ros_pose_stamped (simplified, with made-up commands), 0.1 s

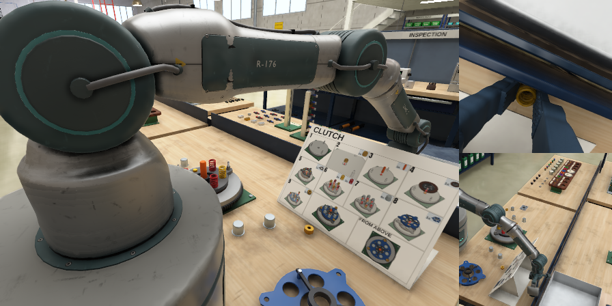R 755 148 25, 0 0 -100, 43 -90 0, 25. Base. Camera 101 -286 494, 28 86 -42, 95 -31 -1
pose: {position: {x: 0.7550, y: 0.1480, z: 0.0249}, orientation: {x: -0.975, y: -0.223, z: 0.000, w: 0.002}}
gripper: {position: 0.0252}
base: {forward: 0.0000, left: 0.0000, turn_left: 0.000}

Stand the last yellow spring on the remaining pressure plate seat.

pose: {position: {x: 0.7549, y: 0.1479, z: 0.0384}, orientation: {x: -0.975, y: -0.223, z: 0.000, w: 0.002}}
gripper: {position: 0.0004}
